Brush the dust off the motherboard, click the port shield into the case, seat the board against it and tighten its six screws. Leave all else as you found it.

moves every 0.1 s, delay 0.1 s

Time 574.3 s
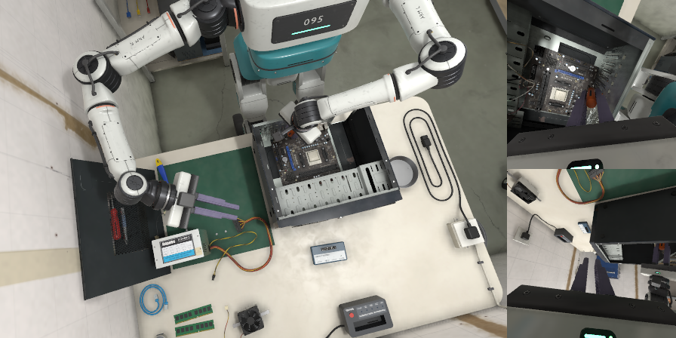C577 R488696270584553484518500598016e405659351 L531740342496598517450483585020e602644345

L500502500497557510500
L500502500498557510500
L500502500498557510500
L500502500497557510500e503508500
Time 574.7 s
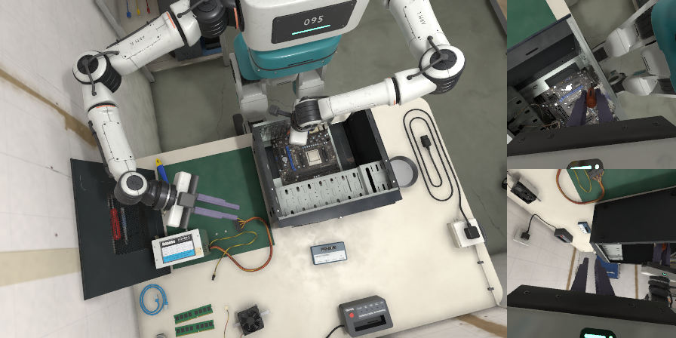C577 R488696270584553484518500598016e405659351 L531740342496598517535486593020e604650345

L500502500497557510500
L500502500497557510500
L500502500497557510500
L500502500497557510500
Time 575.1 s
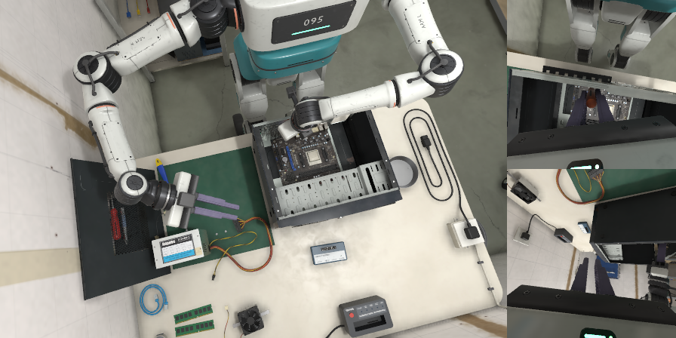C577 R488696270584553484518500598016e405660351 L532740342495598517594499533020e606653345

L500502500497557510500
L500502500497557510500e500505500
L500502500497557510500
L500502500497553509500
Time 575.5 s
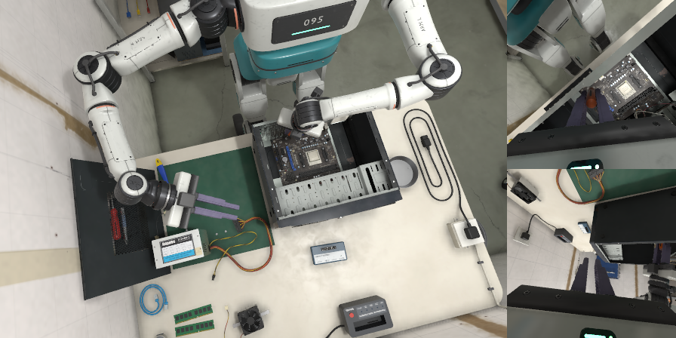C577 R488696270584553484518500598016e405660351 L532740342495598517585513450020e606656345

L500502500498533505500
L500502500499512502500
hold
L500502500500500500500
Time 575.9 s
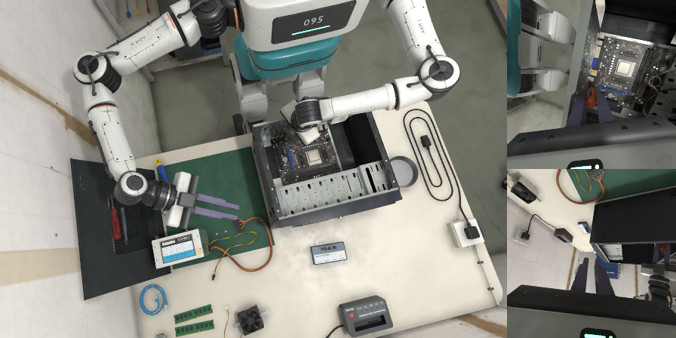C577 R488696270584553484518500598016e405660351 L532740342496598517557516420020e607657345

hold
L500501500500498500500
L500499500500489498500
L500498500501481497500
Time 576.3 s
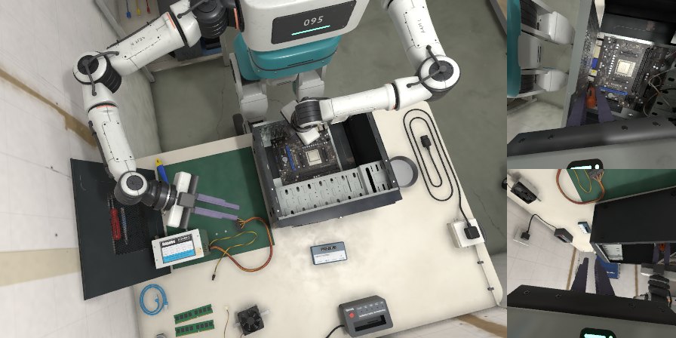C577 R488696270584553484518500598016e405660351 L532740342495598517560516421020e607657345

L500497500501485497500
L500497500500490498500
L499498500501475496500
L500499500502455493500
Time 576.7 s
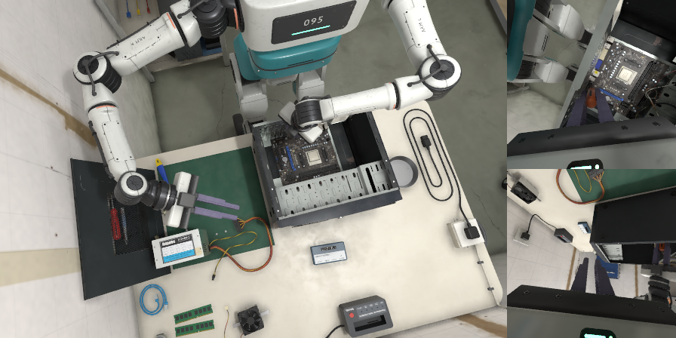C577 R488696270584553484518500598016e405660351 L532739342496599517578514439020e606656345

L500500500502446491500e499490500
L500500500503445490500
L499500500503445491500
L500500500502445491500
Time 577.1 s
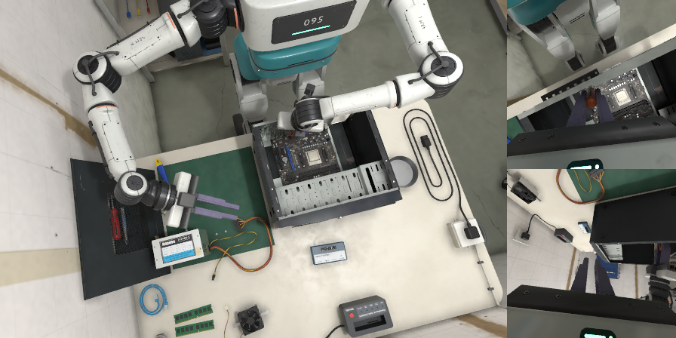C577 R488696270584553484518500598016e405660351 L531739342496598517599502515020e605652345

L500499501502445491500e496489500
L500499501503445491500
L500500500503444491500
L500500499502444491500
